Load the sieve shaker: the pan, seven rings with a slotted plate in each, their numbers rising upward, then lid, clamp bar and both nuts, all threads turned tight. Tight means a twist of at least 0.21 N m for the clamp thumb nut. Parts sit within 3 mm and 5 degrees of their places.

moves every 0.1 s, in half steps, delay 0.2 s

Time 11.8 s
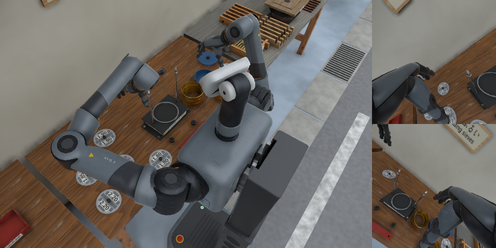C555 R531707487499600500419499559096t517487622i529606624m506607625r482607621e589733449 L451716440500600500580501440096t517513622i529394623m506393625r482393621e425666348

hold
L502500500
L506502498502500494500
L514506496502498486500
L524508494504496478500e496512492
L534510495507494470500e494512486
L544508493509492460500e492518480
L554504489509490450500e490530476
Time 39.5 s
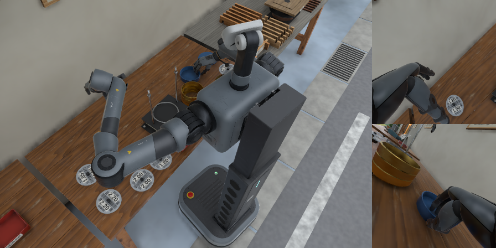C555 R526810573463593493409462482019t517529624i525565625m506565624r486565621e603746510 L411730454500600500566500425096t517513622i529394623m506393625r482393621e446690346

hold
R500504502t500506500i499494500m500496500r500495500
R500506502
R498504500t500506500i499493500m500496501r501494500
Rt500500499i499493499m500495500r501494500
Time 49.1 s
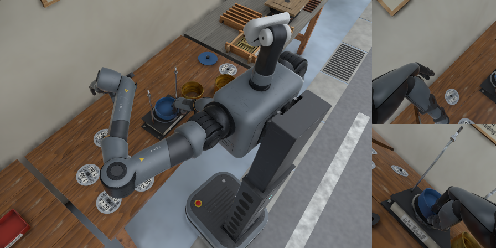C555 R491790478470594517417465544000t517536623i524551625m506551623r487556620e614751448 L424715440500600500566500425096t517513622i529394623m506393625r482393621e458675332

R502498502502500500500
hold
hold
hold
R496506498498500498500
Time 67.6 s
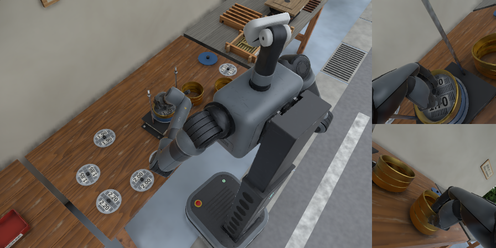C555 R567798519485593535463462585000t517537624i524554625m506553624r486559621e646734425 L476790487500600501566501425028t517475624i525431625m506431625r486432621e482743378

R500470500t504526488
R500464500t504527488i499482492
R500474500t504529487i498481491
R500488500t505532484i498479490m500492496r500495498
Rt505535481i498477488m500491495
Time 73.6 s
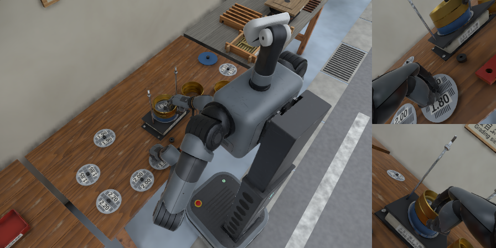C555 R488783477467593518419463545022t517527623i525566624m506566625r486566621e613751448 L472811421500600500570500428008t516465623i524443625m506439625r487447621e490724323

Lt503485495m500506498
Lt503483494i499509497
Lt504481493i499510496m500507497
R502496500 Lt504480493i499511496
R502478500 Lm500508497
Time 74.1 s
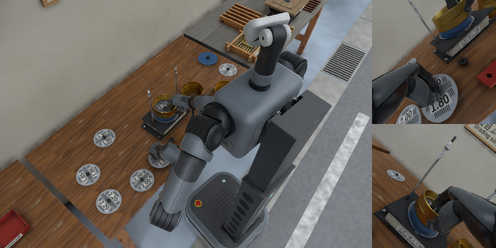C555 R488783477467593518419463545022t517527623i525566624m506566625r486566621e613751448 L471807421500600500570500428009t516465623i524442625m506439625r487447621e488722322

R506460500 L500496502
R522454502500502500500 L500482516500496500500
R546460505500508500500 L501464532500492500500
R572474511500512500500 L505442554500488500500
R592490520502516500500 L507426568500484500500
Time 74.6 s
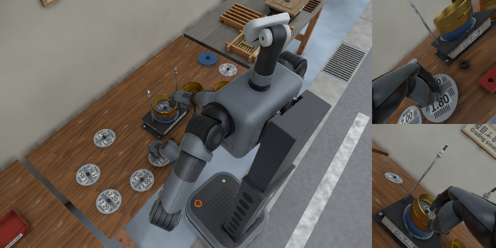C555 R492775478467593518420463546022t517527623i525566624m506566625r486566621e615751448 L471805424500600500571500430008t516465623i524442625m506439625r487447621e488722322

R597506532502520500500e577474469 L511418574500484500500
R593516542500522500500e569470471 L515416574498484500500
R587524550500522498500 L521416574498486500500
R585528552500522498500 L527420575500490500500e492546588
R585528554500522500500 L537430577500498500500e490540594
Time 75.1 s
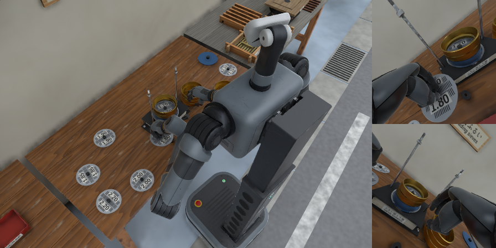C555 R516775486471593524429463560022t517527623i525566624m506566625r486566621e633745440 L475784442500600500580500441008t516465623i524442625m506439625r487447621e487733335

R583530554500522500500 L542440583500506500500e492534602
R583530554502522500500 L534462593500514500500e490524604
R583530554502522500500 L518484602500518500500e486512602
R583530554500522500500 L492504606500522500500e478500590
R583530556500522500500 L470514599500524500500e473490573
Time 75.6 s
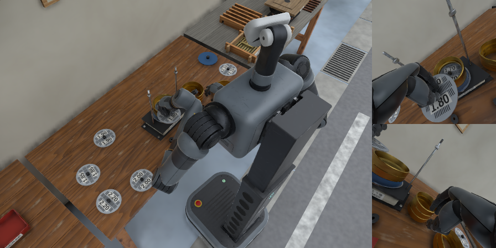C555 R540783501477593529443462573022t517527623i525566624m506566625r486566621e644737432 L484769465500600500578500437008t516465623i524442625m506439625r487447621e485743361

R583530554500522498500 L460518577502520500500e475486552
R579528550500522498500 L463518553502514500500e481488530
R565524541502518500500 L475512528e490492514
R549518531502514500500 L488504510502502500500
R528508519
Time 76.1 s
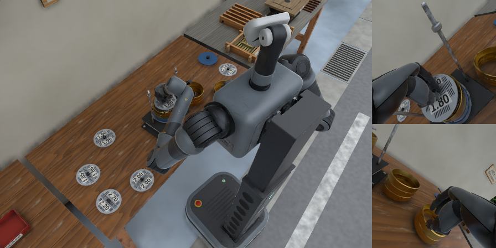C555 R562791515483593533459463583022t517527623i525566624m506566625r486566621e648733425 L477773487500600499566499425008t516465623i524442625m506439625r487447621e479741380

R510502506 L498500500502500500500
hold
R500500500
L500500498
hold
hold
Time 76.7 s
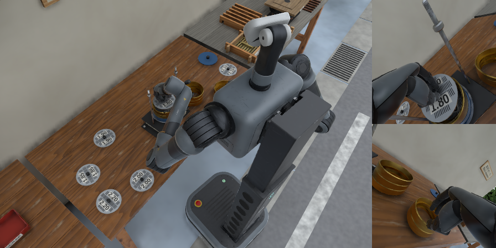C555 R568793519485593534462462585022t517527623i525566624m506566625r486566621e647733423 L476773488500600500566500425008t516465623i524442625m506439625r487447621e479740380

hold
R498518502 L500514498
R496534504 L502526498
R498536502 L502532500
R500530500 L500530502
R502528500 L500530500
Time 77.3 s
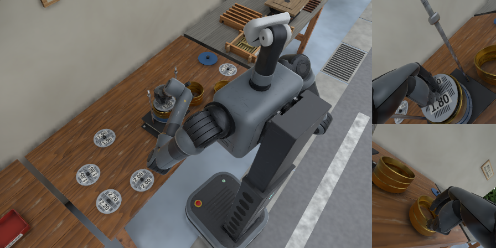C555 R567798519485593534462462585022t517527623i525566624m506566625r486566621e644735423 L477777487500600500566500425008t516465623i524442625m506439625r487447621e479741379

R500526500 L502528500
R500516500 L502520500
R500508498 L500508500
hold
hold
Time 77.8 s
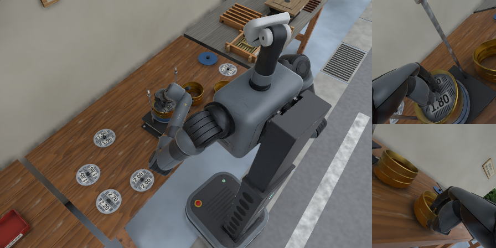C555 R567804519485593535462462585022t517527623i525566624m506566625r486566621e638737420 L477784487500600500566500425008t516465623i524442625m506439625r487447621e481742379

hold
R500502500t500504500i500496500m500495500r500496500 Lt502490497i500506498m500504498
R502504500 L500500498t500499500i500500501m500501500
Ri500496500m500494499r500496500 Lt500501500i500499500m500499500r500499500
R500502500t500504500i500496500m500494499r500496500 Lt500501500i500498500m500498500r500498500
Ri500496500m500495500r500496500 Lt500502499i500498499m500498499r500497500
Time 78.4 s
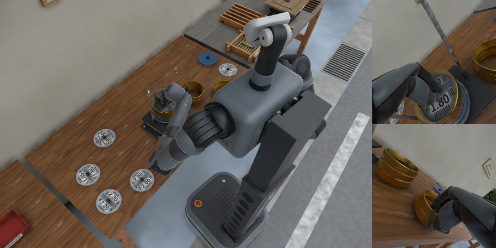C555 R568805519485593535462462585016t517530623i525563625m506562625r486563621e638737419 L477783487500600500566500425010t516466624i525442625m506438625r487447621e481742379

Rt500503500i500496500m500496500r500496500 Lt500502500i500497500m500497500r500496500
Rt500504500i500495500m500496500r500501500 Lt501509500i501490500m500492500r499492499
Ri500495500m500495500r500501500 Lt501510500i501489499m500494500r499487500
Rt500504500i500495500 Lt501510500i501489499r499491500
Rt499500500i500498500m500499500 Lt501505500i500496500r499493500
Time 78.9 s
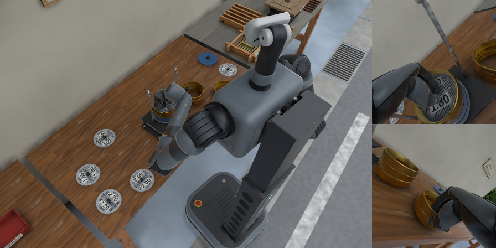C555 R568805519485593535462462585004t517535623i524557625m506555624r486560621e637738419 L477784487500600500566500425021t516471624i525435625m506432625r486440621e481742379

Rt501513496i499493497m500497498r500498499 Lt500499500i500501500
R500498500t503526488i499485493m500493495r500496499 Li500500501m500501500r500498500
R500492500t505535481i498480489m500489493r500495498 Lt500495500i500501500
R500482500t505533482 Lt501487497i500505499m500504499
R500470500t505533483i498480490m500488494r500495498 Lt502479494i499511497m500506498
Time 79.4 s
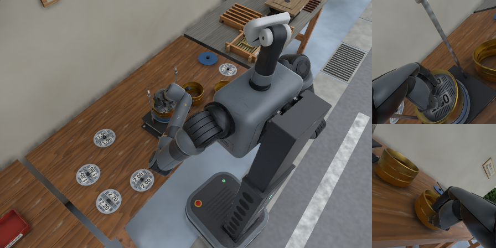C555 R568805519485593534462462585000t517538623i524554624m506553624r486560621e637738419 L477784487500600500566500425031t517477623i526429625m506430625r485431621e481742379

R500464500t504529486i498480491m500489495r500496499 Lt500502500i500501500m500500501
R500474500t504530484i498479490m500489494 Lt499509502m500498501
R500490500t505532483i498478489m500488494 Lt499514504m500497501
Rr500495498 Lt499506502
Lt500501500
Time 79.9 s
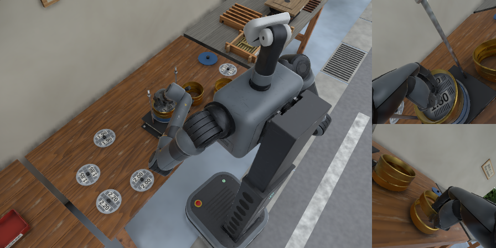C555 R568799519485593534462463585000t517540622i524555625m506553624r486559621e643735422 L477784487500600500566500425021t517470622i525433624m506433625r485431621e481742379

R496496498 L500496500
R486484488502502500500 L500480500
R470468475e500498494 L502460496
R451452461 L510454480500498500500
R435444451 L521460462500494500500
